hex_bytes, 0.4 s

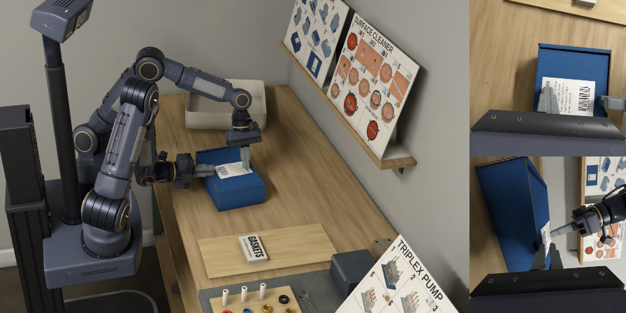R -38 1150 1684, 93 15 34, 15 -99 5, 9. L 79 1147 1720, 13 94 -32, -94 1 -35, 0. Base. Camera 2102, 2 54 84, 100 -4 0

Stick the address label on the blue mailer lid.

8027FB806800800800E8A7F8A0580E800800800FF3800800800
